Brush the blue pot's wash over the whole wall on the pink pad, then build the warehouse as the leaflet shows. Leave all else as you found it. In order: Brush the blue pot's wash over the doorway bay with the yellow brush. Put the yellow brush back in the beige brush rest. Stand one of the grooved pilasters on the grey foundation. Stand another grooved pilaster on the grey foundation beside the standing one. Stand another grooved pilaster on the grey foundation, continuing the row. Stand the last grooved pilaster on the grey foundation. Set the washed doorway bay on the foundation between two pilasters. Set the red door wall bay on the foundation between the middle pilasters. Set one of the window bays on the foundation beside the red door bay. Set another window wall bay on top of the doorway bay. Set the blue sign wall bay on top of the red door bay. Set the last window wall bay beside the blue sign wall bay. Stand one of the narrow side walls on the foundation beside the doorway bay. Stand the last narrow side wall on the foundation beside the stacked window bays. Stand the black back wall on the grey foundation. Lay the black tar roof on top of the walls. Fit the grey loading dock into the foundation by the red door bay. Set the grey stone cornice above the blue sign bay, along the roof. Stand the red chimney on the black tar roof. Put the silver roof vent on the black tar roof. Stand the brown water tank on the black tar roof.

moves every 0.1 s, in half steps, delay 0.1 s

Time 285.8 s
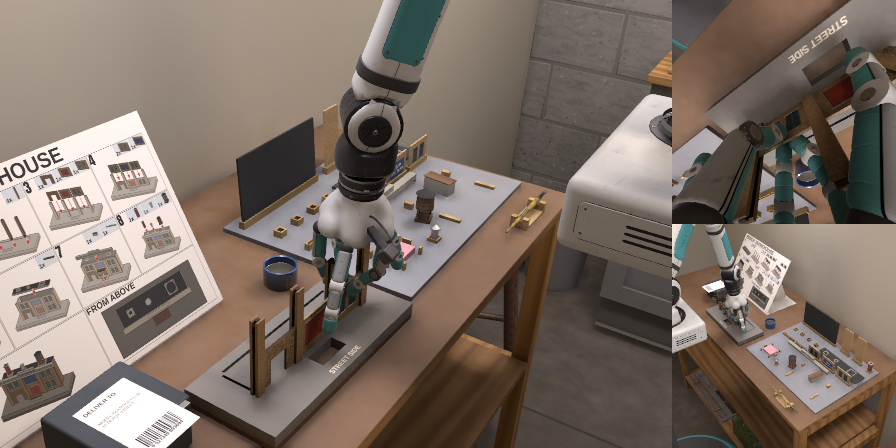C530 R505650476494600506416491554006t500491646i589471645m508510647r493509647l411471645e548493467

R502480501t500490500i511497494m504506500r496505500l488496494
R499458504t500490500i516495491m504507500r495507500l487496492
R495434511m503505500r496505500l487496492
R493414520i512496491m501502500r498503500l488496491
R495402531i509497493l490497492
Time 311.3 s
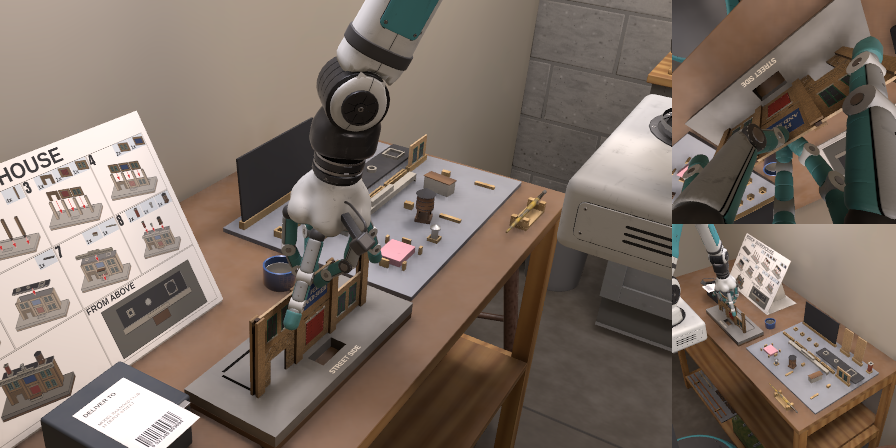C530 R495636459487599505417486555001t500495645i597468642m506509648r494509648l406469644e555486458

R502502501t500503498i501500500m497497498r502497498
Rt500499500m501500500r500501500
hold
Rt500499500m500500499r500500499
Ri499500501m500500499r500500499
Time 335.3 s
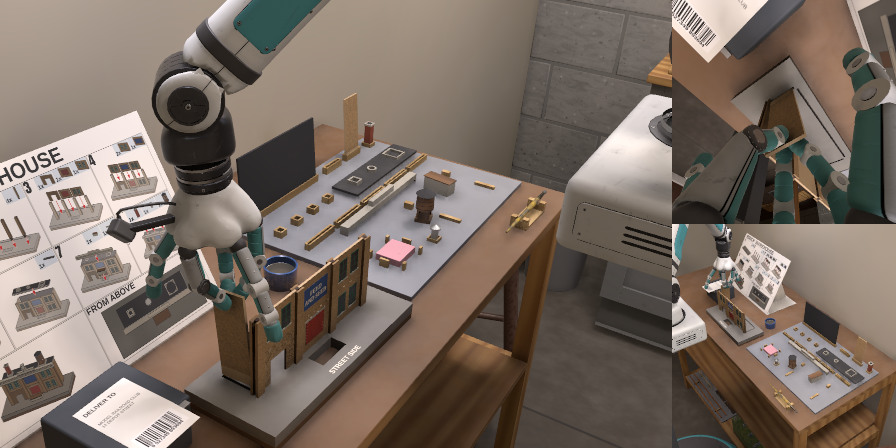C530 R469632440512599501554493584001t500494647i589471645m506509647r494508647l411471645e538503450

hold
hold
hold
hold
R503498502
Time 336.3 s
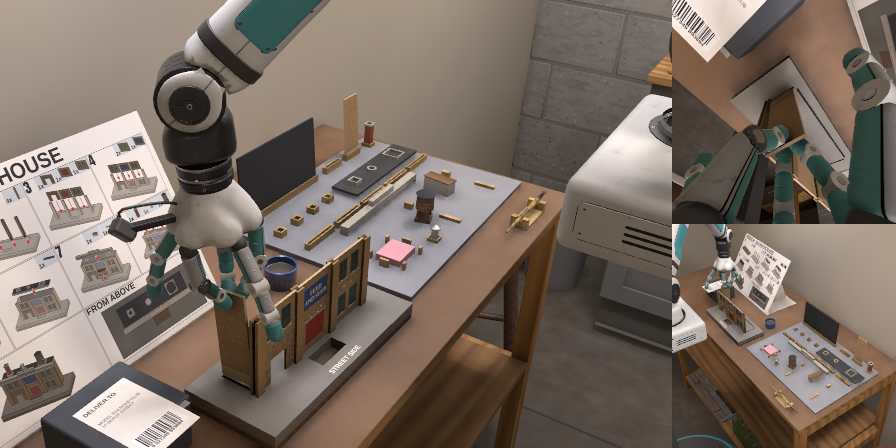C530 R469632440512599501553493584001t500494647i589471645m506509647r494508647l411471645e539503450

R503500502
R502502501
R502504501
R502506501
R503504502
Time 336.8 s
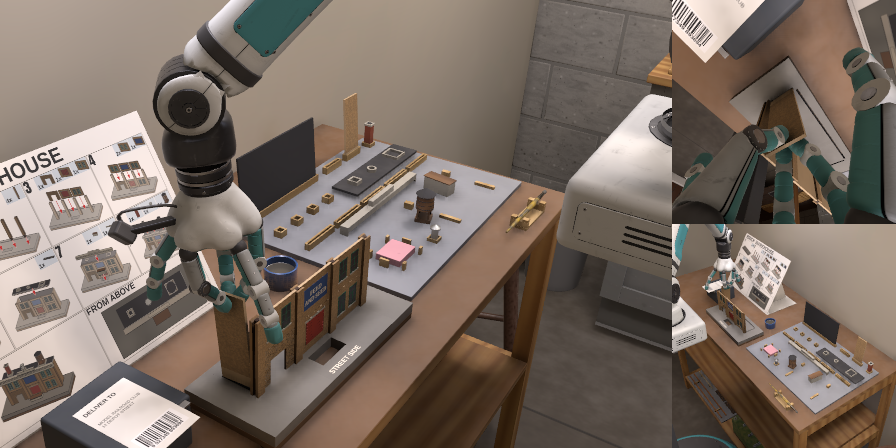C530 R469633441512599501553493584001t500494647i589471645m506509647r494508647l411471645e538504450

R503502502
R504500501500500503500
R508500496502500507500
R512498494504500508500
R512500494506500509500
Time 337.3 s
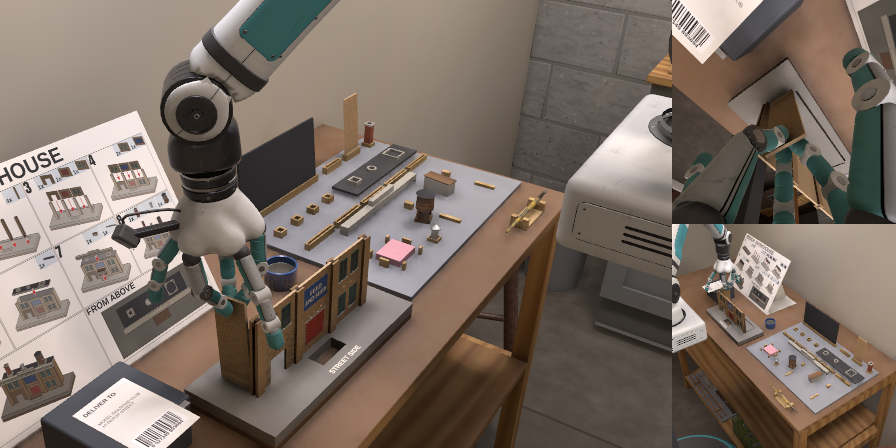C530 R470634440509600502554493584001t500494647i589471645m506509647r494508647l411471645e539502449

R512502494506500509500
R511504495504500505500
R506506499
R504508501
R504508501
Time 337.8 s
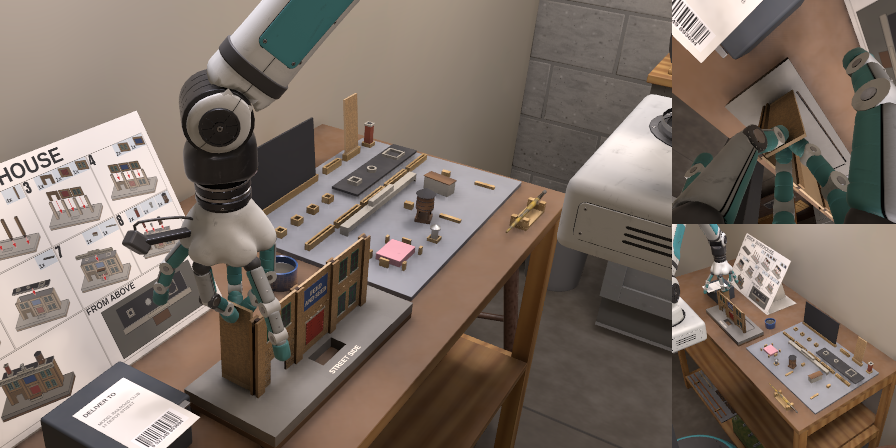C530 R471636439505600505554493584001t500494647i589471645m506509647r494508647l411471645e540502448

Rt500517488m490484488r510482487
hold
hold
R502500501t500510494m494491494r506490494
R502502501t500501500m499500500r501499500
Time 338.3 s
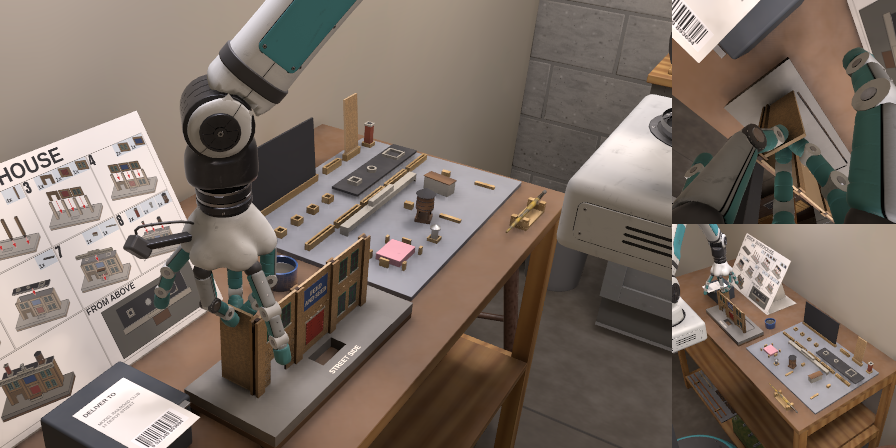C530 R471637439505600505554493584001t500494647i589471645m506508646r494508647l411471645e540502448

Rt500500499m500501500r500501500
Rt500500499m501501500r500501500
Rt500500499r500501499
Rt500499500m501501499r499501499
R503490500t500495500i503499499m502503499r497503499l497499499
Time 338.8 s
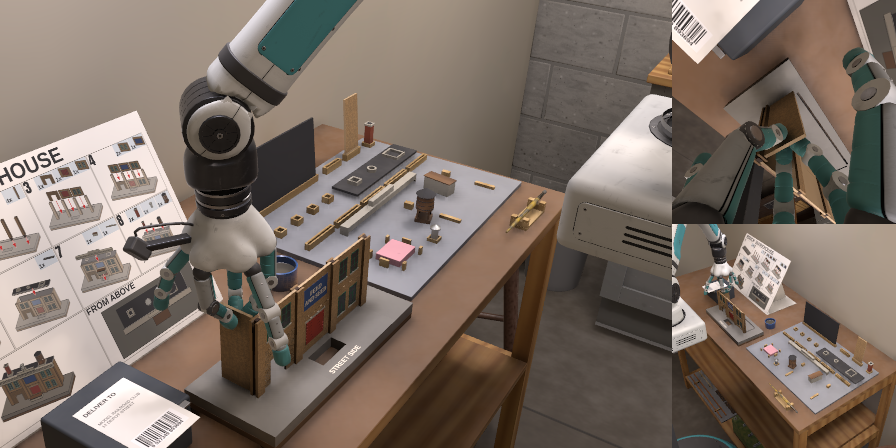C530 R471637439505600505554493584006t500491647i589471645m508510647r493510647l411471645e539502448

R502480501t500489499i511496494m505507499r496506499l487496493
R496462509500494500500t500487500i517495490m506509500r495508500l484495490
R490448520500488500500i516495490l484495489
R490444540502478501500i513496490m502503501r498503501
R496446559502468501500t500499500i508497493r499501500l492497493
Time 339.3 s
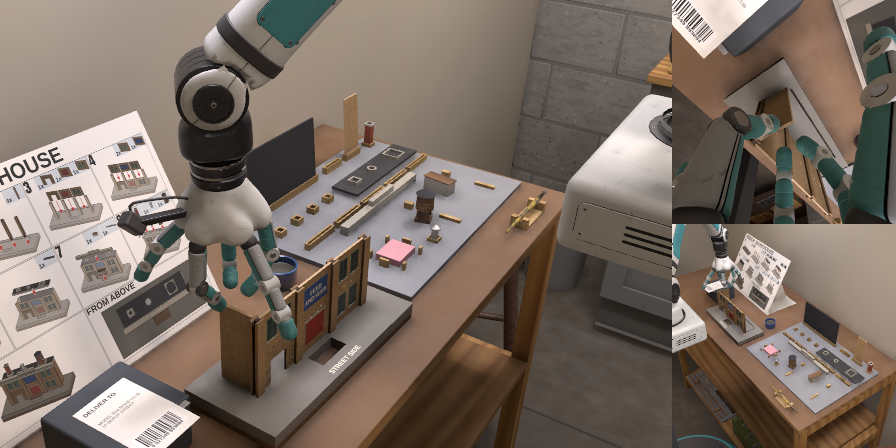C530 R469627444504600506546493589028t500478647i607465634m513519646r487518647l393465634e543498451

R503458577502464501500i506498495l495498495
R511470590502464501500
R515480598503464500500
R517486602503464500500
R519490606502464501500
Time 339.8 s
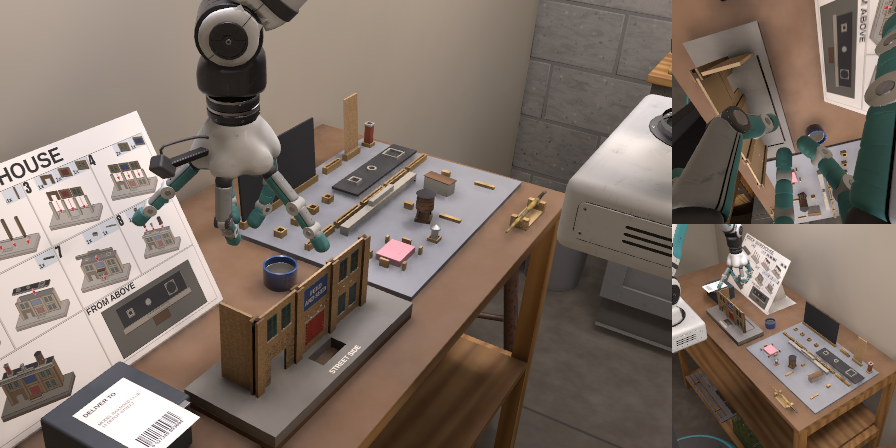C530 R471620468501600508513492599028t500478647i613463629m513518647r487518646l388463629e549492461

R521490607502466501500l499500500
R522490605503468500500
R520492604503468500500
R520494604502468501500
R522496605502470501500
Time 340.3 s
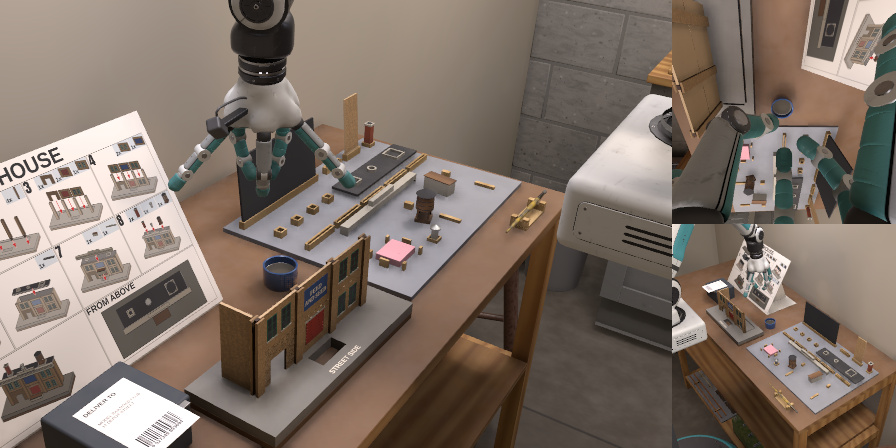C530 R476618497498600509482491598028t500478647i613463629m513518647r487518646l387463629e553489473

R523496604502470501500
R523496604503470500500
R523496604504472501500
R524496607502474501500
R525498605502474501500
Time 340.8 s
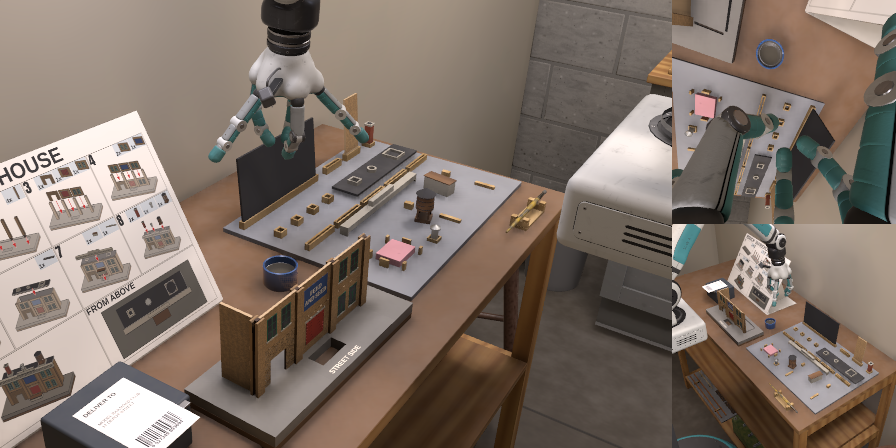C530 R481618526495599509456490589028t500478647i613463629m513518647r487518646l387463629e556491485

R525500605502474501500
R526500603503474500500
R525500605503476500500
R526504603502478501500
R529504603502478501500
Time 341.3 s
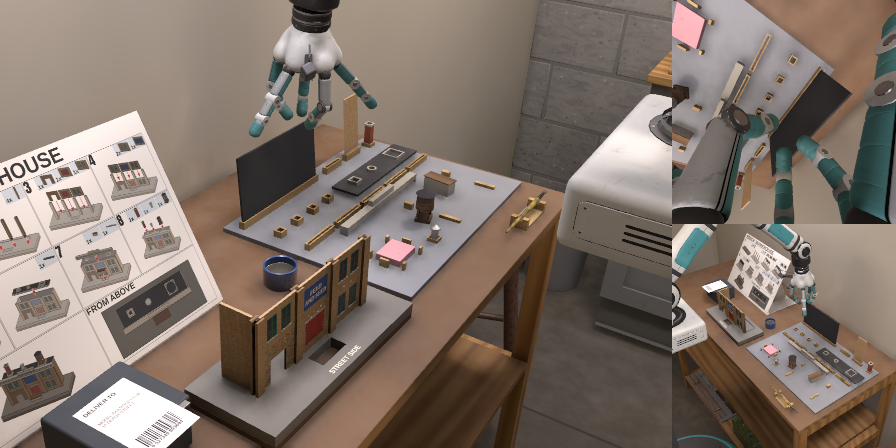C530 R488619555492599508437489577028t500478647i613463629m513518647r487518646l387463629e558496499

R529506603502478501500
R529508603502480501500
R530512601503482500500
R533514601503482500500
R533516601502482501500
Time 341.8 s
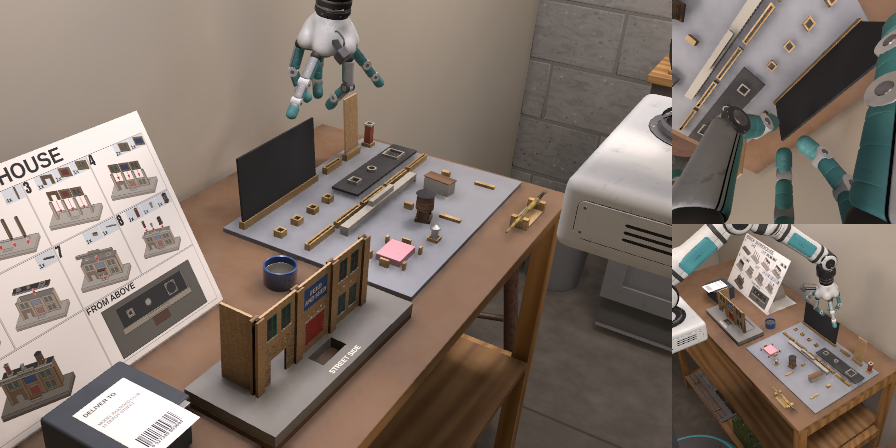C530 R495622583491599507423488563028t500478647i613463629m513518647r487518646l387463629e560506513

R532518598502484501500
R533520596502486501500
R535522595502488501500
R536526593502492501500
R535526588503496500500
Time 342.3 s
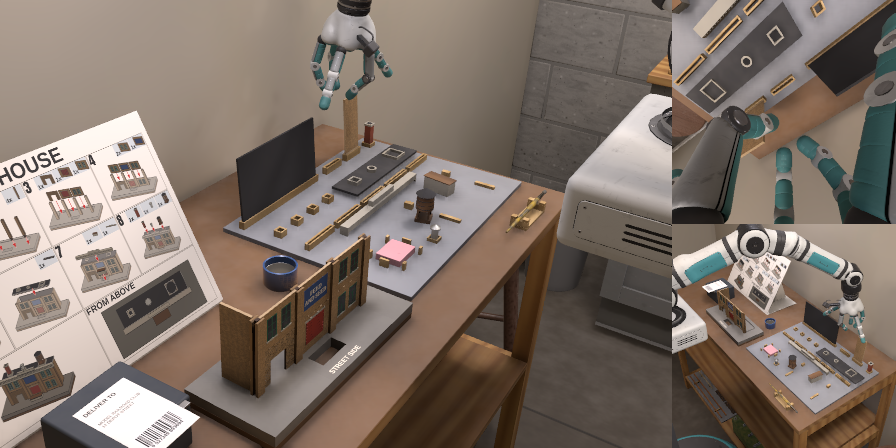C530 R504628610489599506416487553028t500478647i613463629m513518647r487518646l387463629e563524528

R528522570
R520514547
R509506522
hold
hold
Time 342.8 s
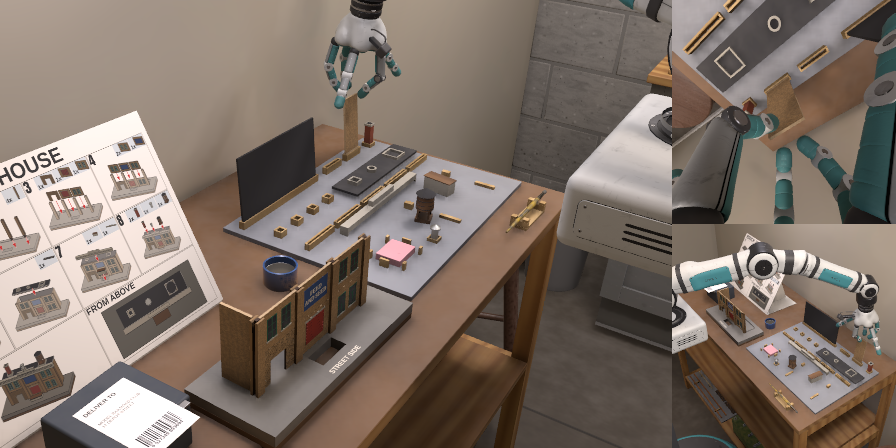C530 R509632621489599507416487552028t500478647i613463629m513518647r487518646l387463629e564536534

hold
hold
hold
R501498496
hold
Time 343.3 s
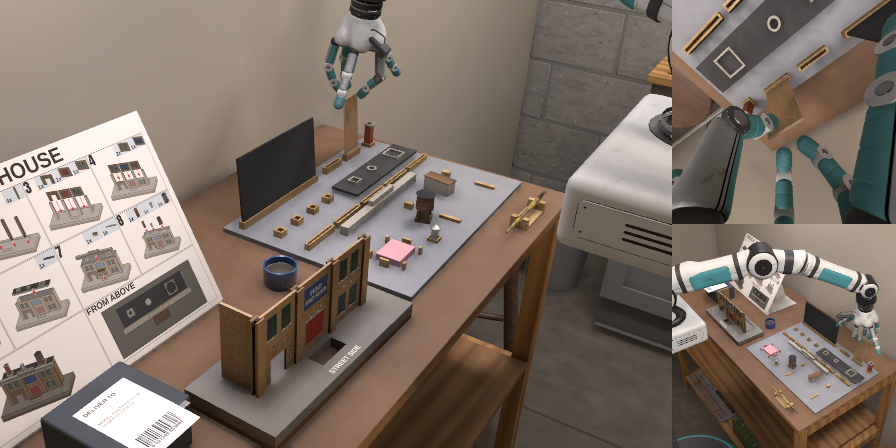C530 R509632621489599507416487552028t500478647i613463629m513518647r487518646l387463629e564536533

hold
hold
R505510494t500504500m498497500r502498500
R507522490499500502500t500505500m497496500r503496500
R512524487t500505500m497495500
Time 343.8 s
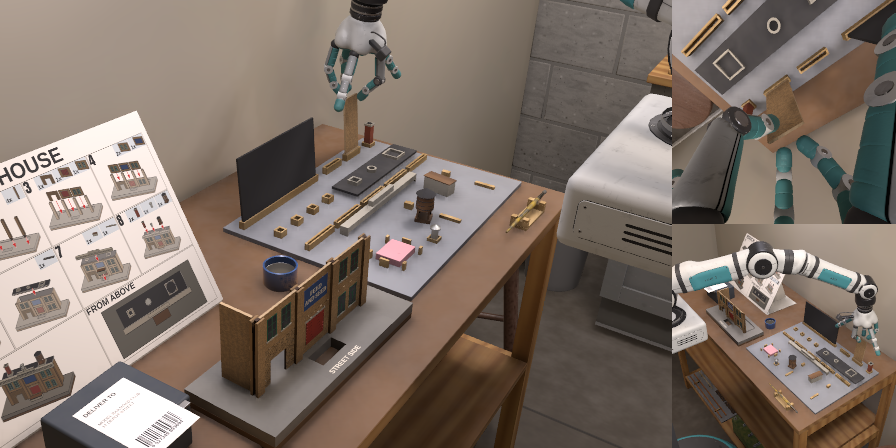C530 R509635620489599507416487552024t500481647i613463629m512517647r488516647l387463629e565536534

R517518487t500505500m497495500r503496500
R512506491t500505500m497495500r503496500
Rt500505500m496495500r503496500
Rt500505500m496495500r503496500
Rt500505500m496495499r503496500
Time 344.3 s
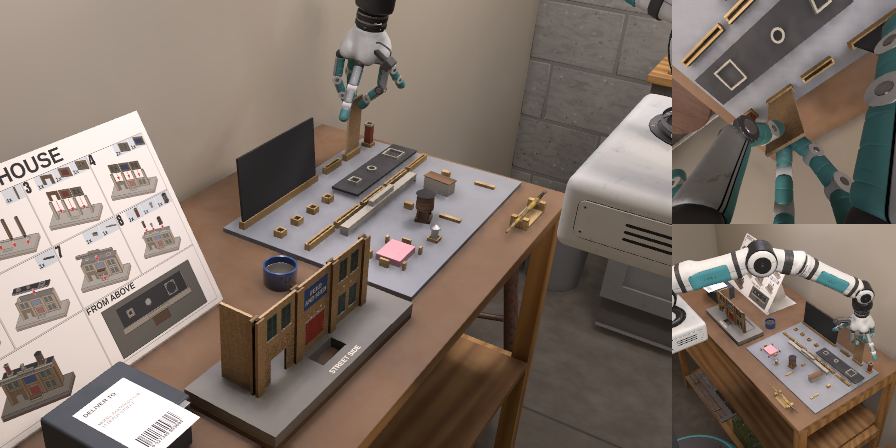C530 R511637619488599507416487552009t500488647i613463629m507510647r492511647l387463629e565534533

R501498498t500505500m496494501r503495500
Rt500505499m495494501r504495499
Rt500500499m498498499r505494502
Rt500505497m494493495r504495497l501500501
Rt500513492i497501503m491488490r508490491l503501503
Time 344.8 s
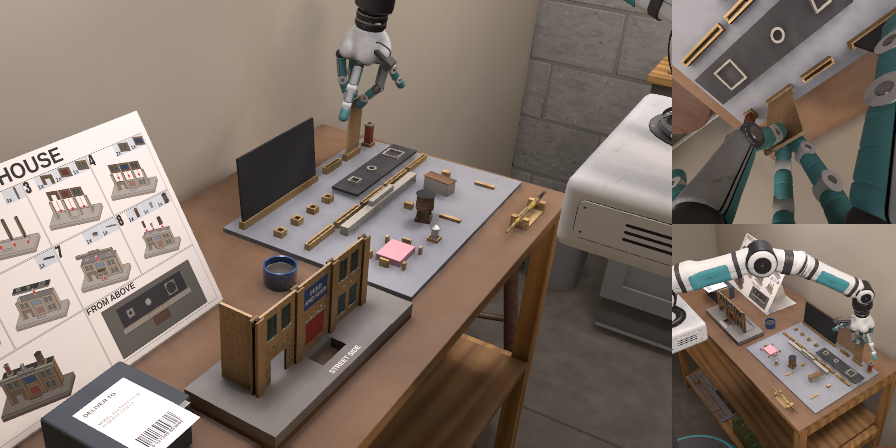C530 R511637619489599507416487552003t500490647i613463629m506507649r493507651l387463629e565534533

R502496497t500520488i494502505m487484487r512486485l506502505
R502486497t500520487i494502505m487483486r512485485l507502506
R502474497i494502505l506502505
R502470497i494502505m487482486r512485487l506502505
R501472498i494502505l506502505
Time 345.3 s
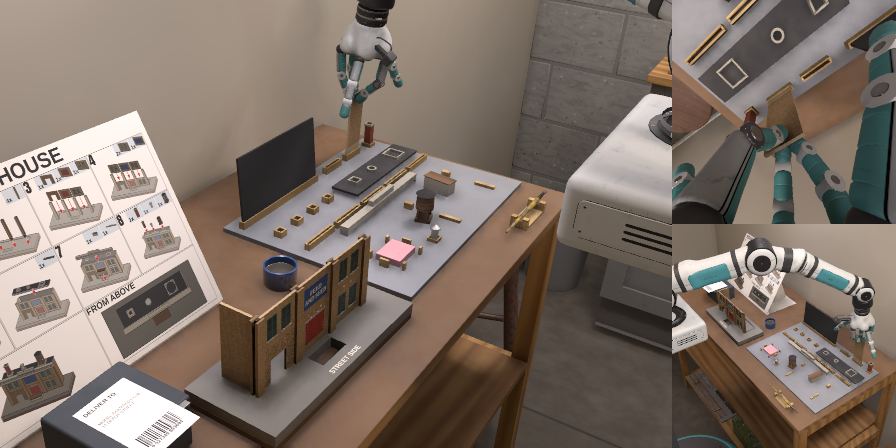C530 R511633619488599507416487552001t500493646i605466636m505507649r494507647l395466636e566531533

R501482498i494502504r512486488l506502504
Ri495502504
hold
Ri496502503l504501502
R502496494i499500500l505502503
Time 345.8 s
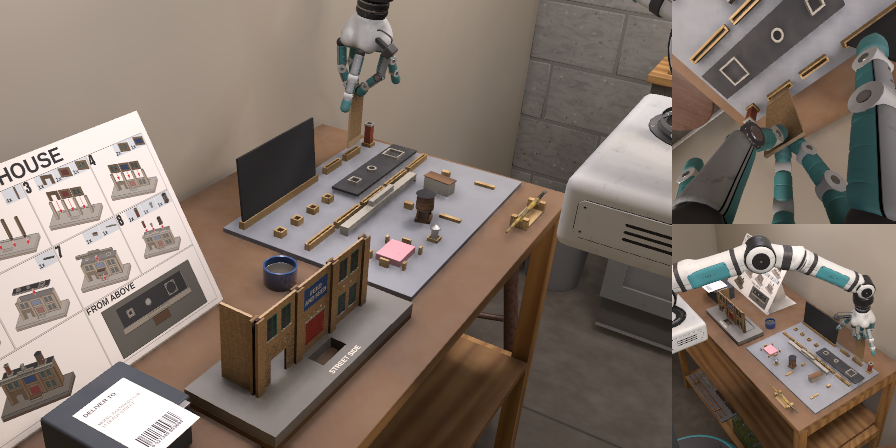C530 R511631619489599507416487552001t500493646i599468641m505507649r494507647l402468641e566530532

R501486478500498500500
R499476457500496500500i501500499m487482485l505502503
R495466432500488500500i497501502
R495462412498478499500
R495466402497470498500
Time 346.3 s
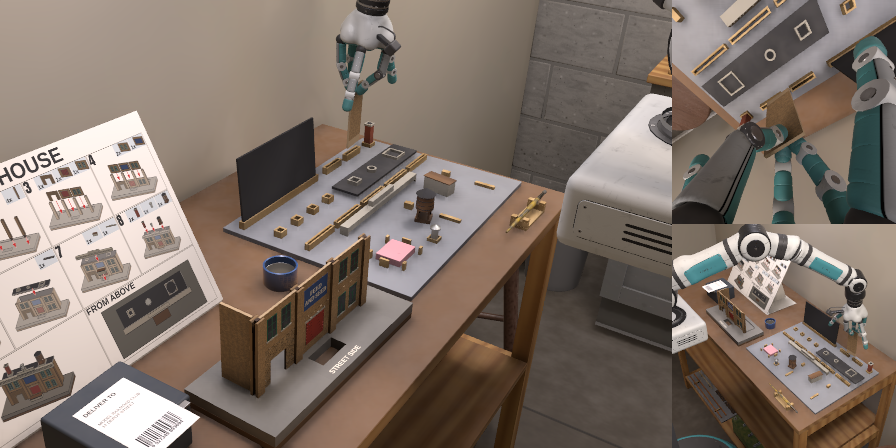C530 R511626608488599506412487547001t500493646i597469642m505507648r494507647l408470644e566520528

R493472401497466498500
R494480404497464498500
R494486406497464498500
R496490408494464498500
R496492410494464498500
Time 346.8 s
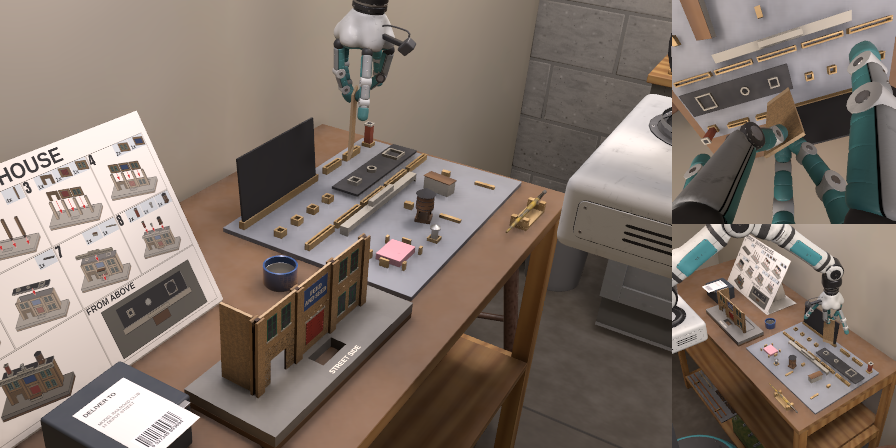C530 R508621579489599499401490513001t500493646i594469643m505507648r494507647l408470644e567500513

R495494415497466498500i501500499m487481485r511487489
R494496416497466498500
R496496418496464499500
R496498418496464499500i498500501
R496498418497464498500
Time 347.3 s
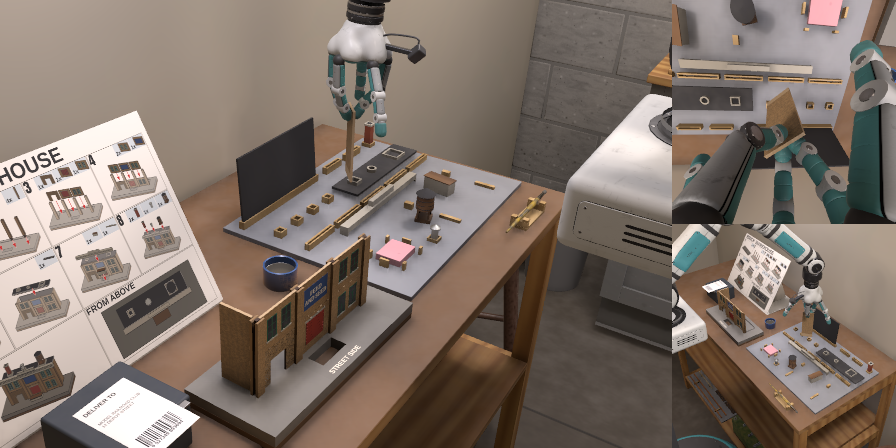C530 R507620556492599493402491480001t500493646i595469643m505506648r494507647l408470644e566493503

R496500418497464498500
R497500416496464499500
R497502413496466499500
R495502412497466498500
R495504412497464498500
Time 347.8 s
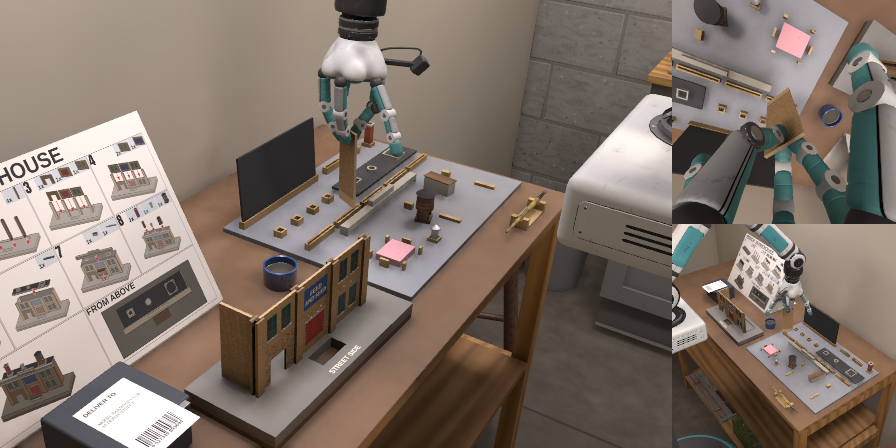C530 R505621532497599489415492449001t500493646i593470644m505506648r494507647l408470644e565488493

R495508409496464499500
R495512405494466498500
R495516405496466499500
R495522402496468499500
R495528405497474498500
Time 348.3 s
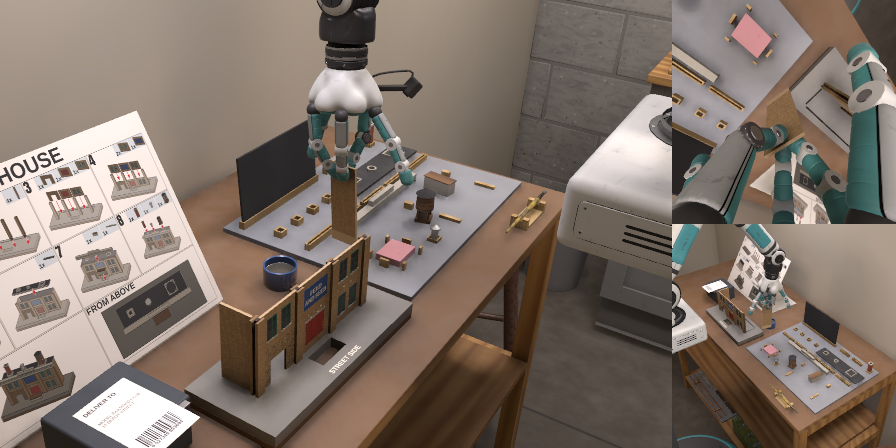C530 R503625506503599485436491424001t500493646i593470644m505506648r494507647l408470644e561487484

R497532413498480499500
R498528432497488500500
R501522454
R504512478i499501500m486480484r511488490
hold
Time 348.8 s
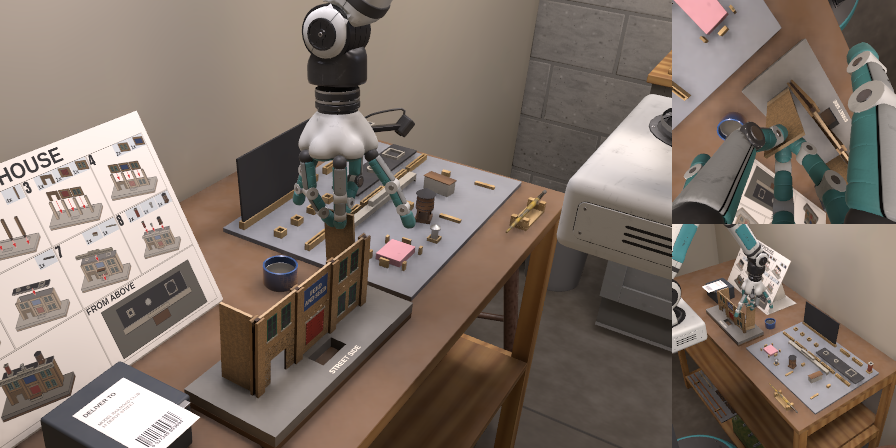C530 R502632490506599485443491418001t500493646i592470644m505506648r494507647l408470644e556488478

R502496501
Ri498501501
hold
hold
R503498502
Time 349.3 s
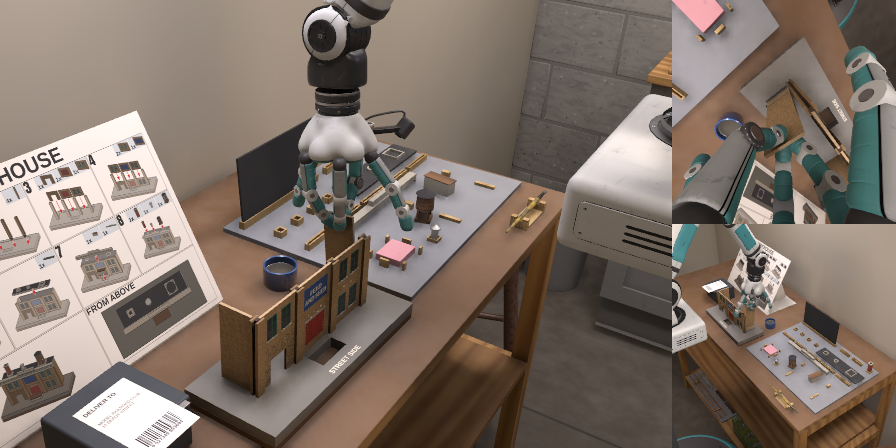C530 R502632490505599485443490418001t500493646i590471645m505506648r494507647l408470644e556488478

R505498504
hold
hold
hold
hold
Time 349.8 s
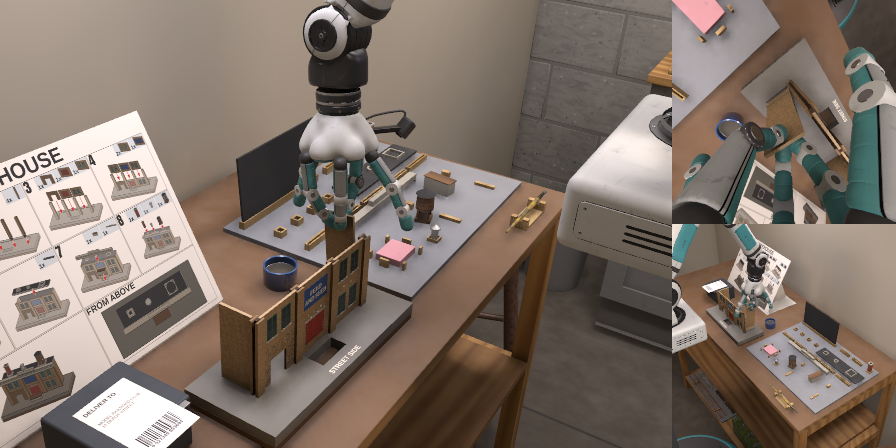C530 R502632490505599484443490418001t500493646i590471645m505506648r494507647l408470644e556488479

R503500502
R502502504500502500500
R503502502
R503504500
R503506500m486480483r510489491
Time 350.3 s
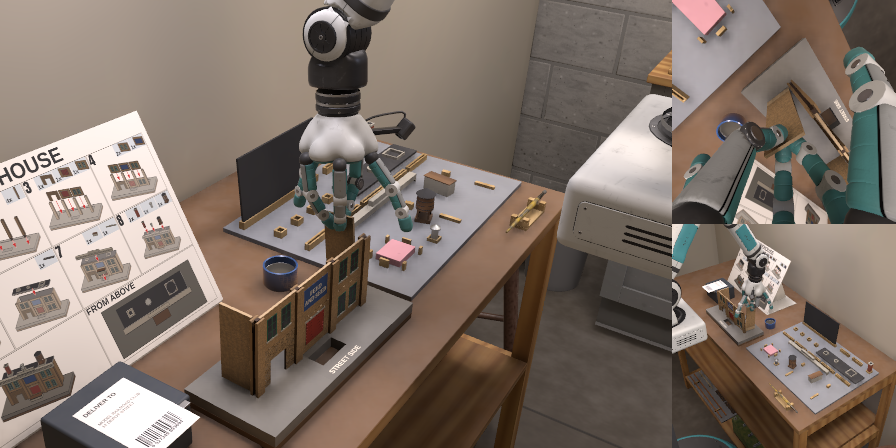C530 R502633490505599484442490419001t500493646i590471645m505506648r494507647l408470644e555489479

R502506501
R502502501502500501500
R504500498504500505500
R509500494505500506500
R514500495505500506500
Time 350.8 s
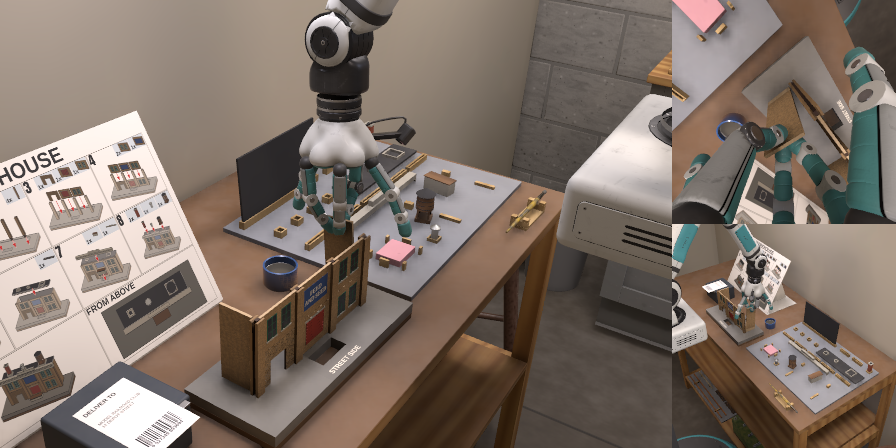C530 R502634490503599487443491419001t500493646i590471645m505506648r494507648l408470644e556488478

R514500495506500509500
R514502495506500509500
R510504497
R506506499
R503508500
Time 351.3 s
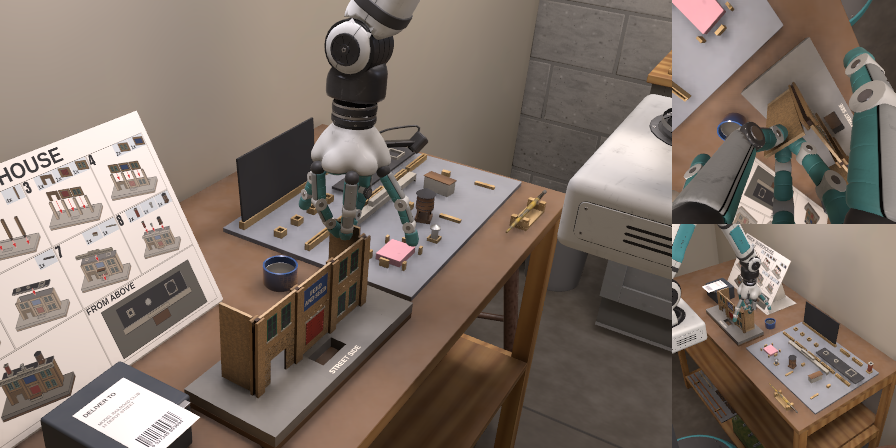C530 R504635489498600490443491418001t500493646i590471645m505506648r494507648l408470644e557487477

R503508500
R503504500
hold
hold
R503502502t500511494m492488492r506494496
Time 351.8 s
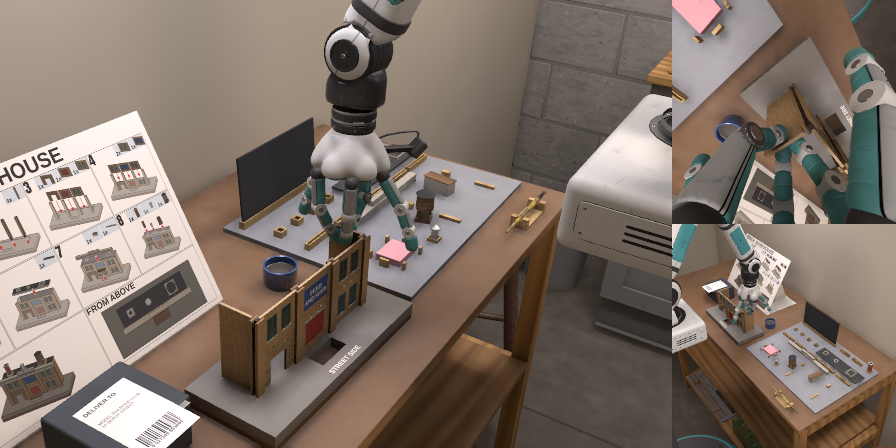C530 R504637489498600490443491418001t500493646i590471645m505506648r494507648l408470644e556488477

Rt500501499m499499499r501499499
R503500500t500499500m500500499r500501500
R503498500m500500499
Rt500499500m500500499r500500499
Rm500500499r500500499
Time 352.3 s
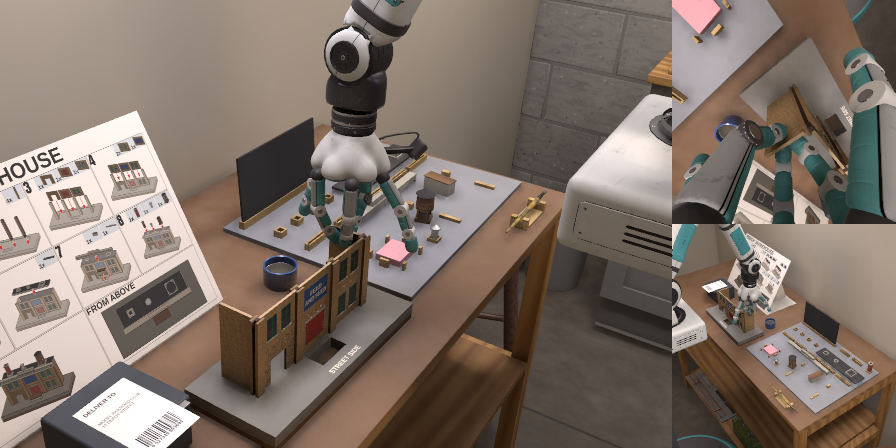C530 R504637489498600490443491418005t500491647i590471645m506509649r492509648l408470644e556488477

R502492501t500496499m502503499r498503499
R500482503t500491499i511496494m504506499r497505499l490497494
R491468513500504503500t500488499i515495491m506508499r495508499l487496492
R478456526500510500500t500491501i518494488m505508500l487496492
R468448544500520500500m504505500r497505500l489496492
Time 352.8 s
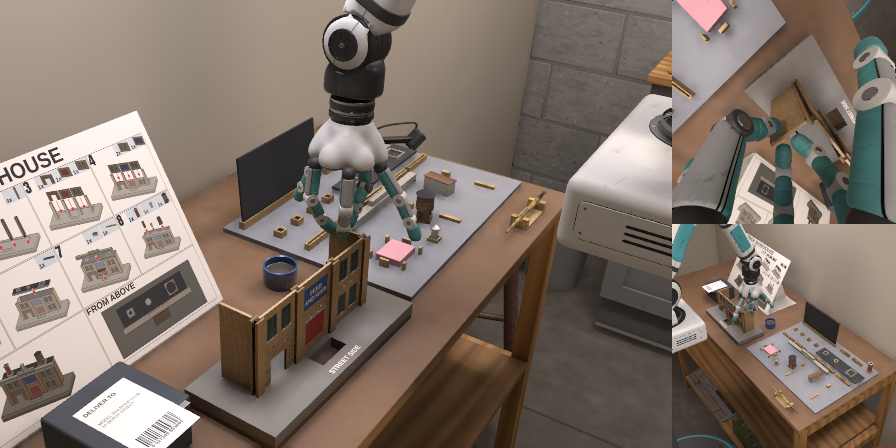C530 R501631491497600491440491420023t500479646i603467638m511515647r488515646l397467638e559486477

R465450554501530498500i509497492m502503500l493497494
R469460556501534498500i506498495
R473470557501536498500l496499497
R479480556502536501500
R483486557502536501500l496499496
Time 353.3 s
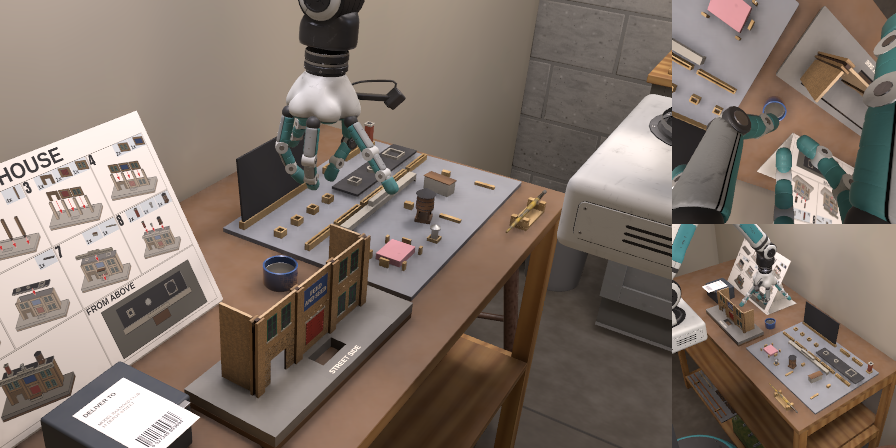C530 R492622507495600493419492443028t500478647i613463629m513518647r487518647l390464632e560486481

R486490557501536498500l497499497
R486492557501536498500
R486496557503536500500
R487498555503534500500
R487498555502534501500
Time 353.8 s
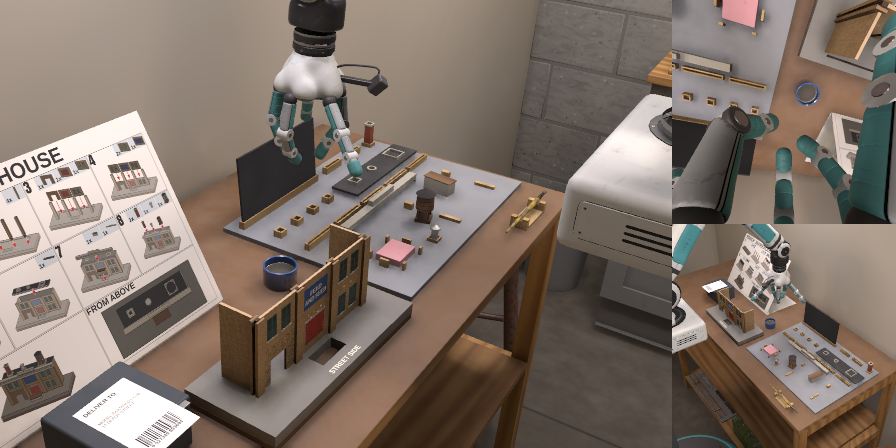C530 R488620522495600496404494473028t500478647i613463629m513518647r487518647l388464629e558490487

R487500555502536501500
R487502555501536498500
R487502555501536498500
R487504558503534500500
R486504559502534501500
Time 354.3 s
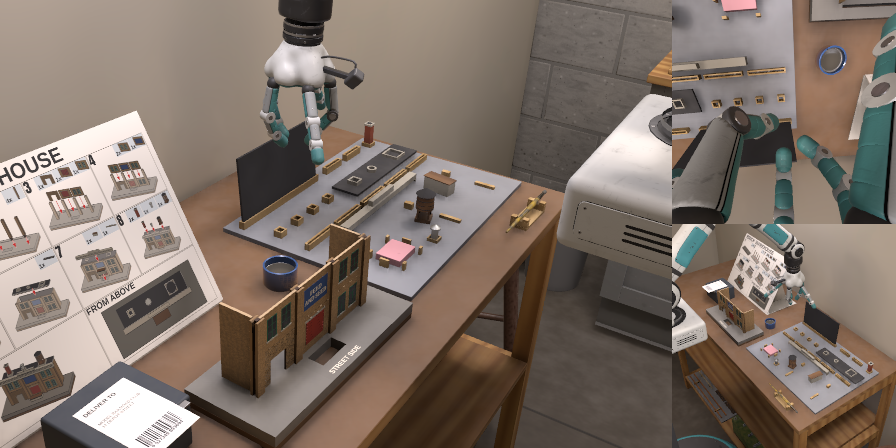C530 R484621538494600499400495507028t500478647i613463629m513518647r487518647l388464629e555496494

R487506558502536501500
R486508559501536498500
R485512561501536498500
R486518564503536500500
R489524566503534500500
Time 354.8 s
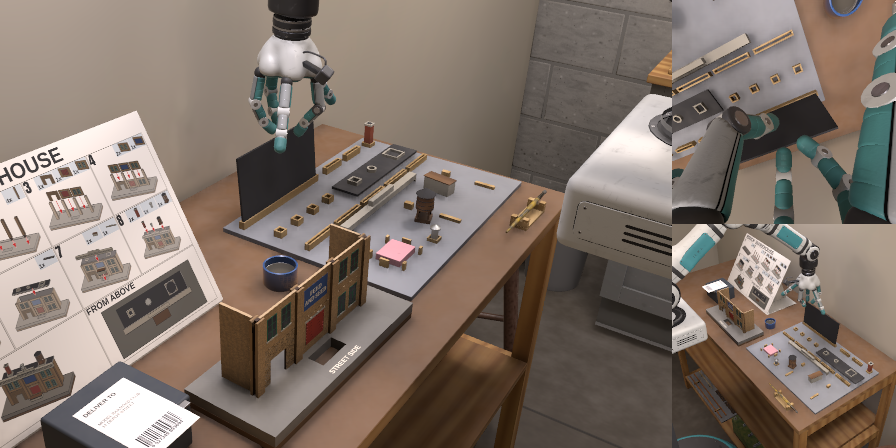C530 R479625554495600502408495540028t500478647i613463629m513518647r487518647l388464629e550506502

R488528563502530501500
R490530555502520501500
R496526539
R500512520
hold
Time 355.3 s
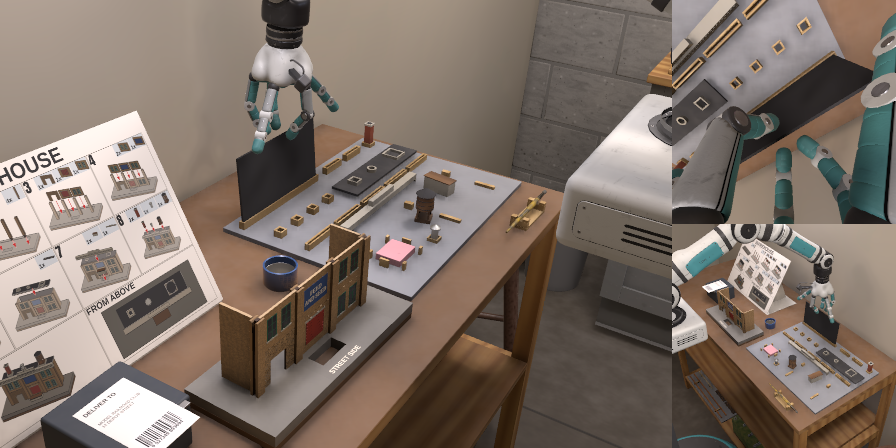C530 R477632567496600503416495553028t500478647i613463629m513518647r487518647l388464629e547517509

R503498500
hold
hold
hold
R500508500t500505500m497497500r502497500
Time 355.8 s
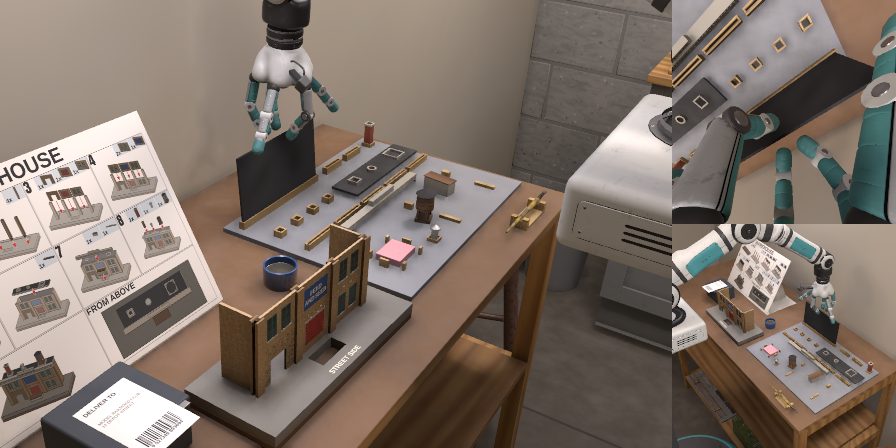C530 R477632567496600503415495553028t500478647i613463629m513518647r487518647l388464629e547517509

R500520500t500506500m497495500r503496500
R500524500498498499500t500506500m497495500r503496500
R500520500t500506500m496495500r503496500
R503512500t500506500m496495500r503496500
R503502500t500506500m496495500r503496500
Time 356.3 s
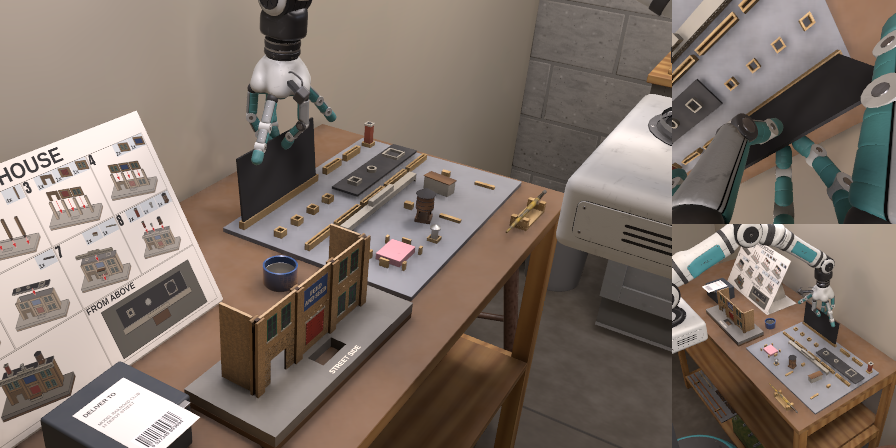C530 R476637567497600502415496552013t500487647i613463629m509512647r490513647l388464629e546521511

Rt500506499m496495499r503496500
Rt500506499m496494499r504495500
Rt500506499m495494501
Rt500500499m499499499r505494500
Rt500504498m496495496r504495498
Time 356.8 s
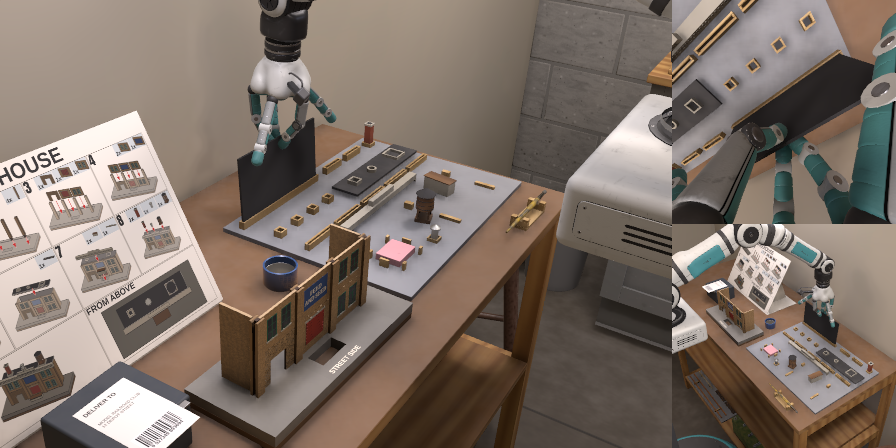C530 R476637567496600502415496552004t500492648i613463629m506508650r493509649l388464629e546521511

Rt500512492i498501502m492489490r508490492l504501503
Rt500519487i495502505m488485487r511487487l506502505
R503496500t500521486i493502506m487484487r512485486l506502505
R503486500t500519487i493502506m488484487l506502505
R502474501i494502505l506502505
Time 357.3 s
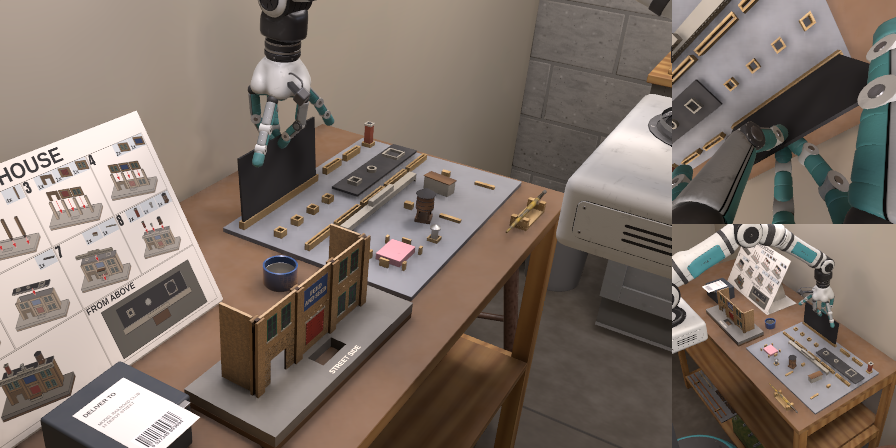C530 R476636567496600502415496552001t500493646i607465635m505507647r494507647l394465635e546520510

R500470500i494502505r511486488l506502504
R500472500l506502504
R503482500l506502504
R503492500i498501501l507502504
Rl507502504
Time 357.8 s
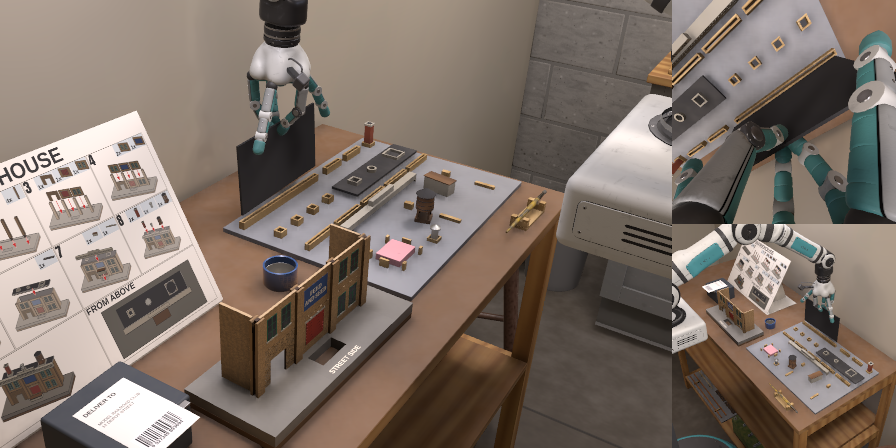C530 R476631567496600502415496552001t500493646i600467640m505507647r494507647l403468641e547518510

Ri499500501l507502504
Ri496501502l506502503
hold
R504494488
R504486468i496501502r511486489
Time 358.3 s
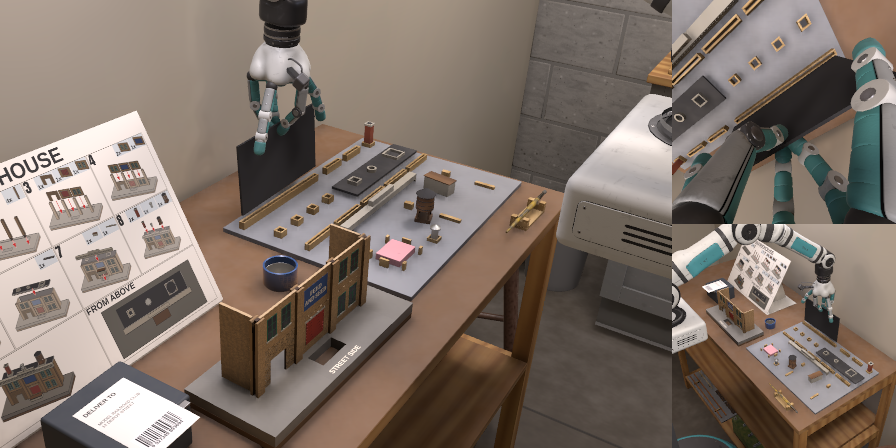C530 R476631566496600502415496552001t500493646i596469642m505507647r494507647l411471645e547517509

R504476441i496501502
R505470419
R505472405i497501502
R506476398499502502500
R506480398
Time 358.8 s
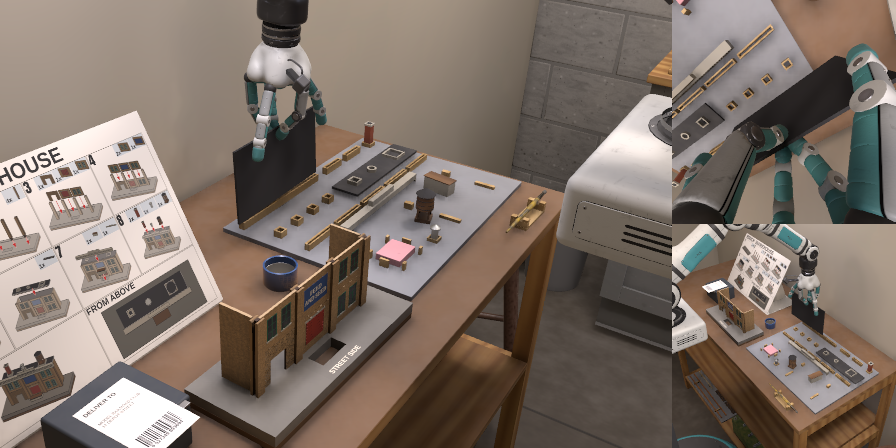C530 R476625544496600503415495553001t500493646i591470645m505507647r494507647l411471645e549503497

R506484398499500502500
R507490396499500502500i501500499m488483486r511487489
R507492396498500503500
R507494396
R507496396497502500500i498500500
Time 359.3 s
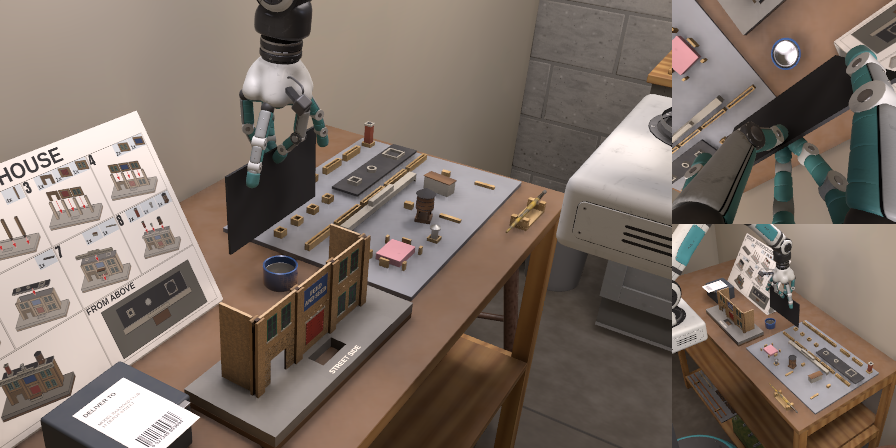C530 R477623516494600502416494553001t500493646i592470644m505507647r494507647l411471645e552493484

R506498398499502502500
R507498396498500503500
R508500397498500503500
R510504398498502503500
R512512399
